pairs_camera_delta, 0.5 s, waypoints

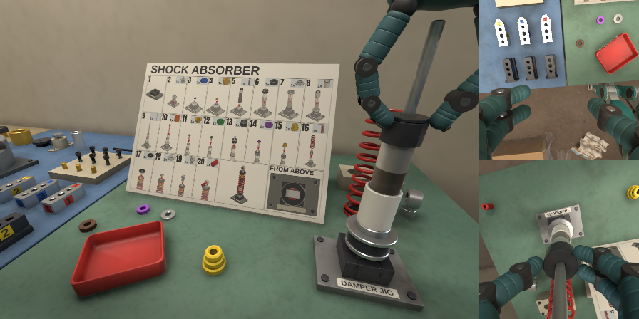R 170 -48 219, 1 91 42, -92 -16 37, 33, tips 0 -25 146, 12 23 146, -12 26 147. L -354 -143 235, 0 91 42, 93 16 -34, 60, tips 0 39 145, 12 -38 146, -12 -38 146. Base. Head 22 25. Camera 276, 0 -91 -42

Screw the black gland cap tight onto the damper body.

R: position x=+2 y=-1 z=+1 rotation rx=-0.5 ry=-36.2 rz=-16.6 grip=+14 thumb thumb_x=+0 thumb_y=-7 thumb_z=+0 index index_x=+0 index_y=+9 index_z=+0 middle middle_x=+0 middle_y=+5 middle_z=+0 | L: position x=+0 y=+0 z=+0 grip=+1 thumb thumb_x=+0 thumb_y=+0 thumb_z=+0 index index_x=+0 index_y=+0 index_z=+0 middle middle_x=+0 middle_y=+0 middle_z=+0 | base forward=+0 left=+0 turn_left=+0.0
